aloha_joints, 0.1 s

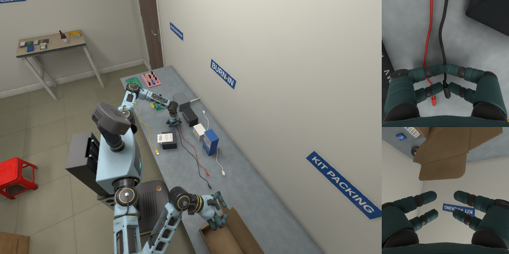R joints 73 92 -39 133 66 -86 -42, 464 -387 393, 77 -28 -58, 24 96 -14, 25, tips 19 -20 109, 19 20 109, -19 20 109, -19 -20 109. L joints 87 87 -110 111 81 -69 40, 378 411 25, 0 0 -100, -97 -24 0, 0, tips 19 6 109, 19 -7 109, -19 -11 109, -19 12 109. Torso joints 684. Base. Camera 279 -506 1146, 16 61 -78, 97 -23 2
[1.512, 1.520, -1.912, 1.942, 1.412, -1.197, 0.691, 0.00, 0.019, 0.006, 0.109, 0.019, -0.007, 0.109, -0.019, -0.011, 0.109, -0.019, 0.012, 0.109, 1.266, 1.598, -0.685, 2.329, 1.145, -1.502, -0.730, 0.22, 0.019, -0.020, 0.109, 0.019, 0.020, 0.109, -0.019, 0.020, 0.109, -0.019, -0.020, 0.109, 0.684, 0.000, 0.000, 0.000]

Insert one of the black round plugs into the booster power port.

[1.534, 1.537, -1.882, 1.963, 1.430, -1.250, 0.687, 0.00, 0.019, 0.002, 0.106, 0.019, -0.001, 0.106, -0.019, -0.006, 0.106, -0.019, 0.007, 0.106, 1.266, 1.597, -0.686, 2.329, 1.145, -1.501, -0.730, 0.22, 0.019, -0.020, 0.108, 0.019, 0.020, 0.109, -0.019, 0.020, 0.109, -0.019, -0.021, 0.109, 0.684, 0.000, 0.000, 0.000]
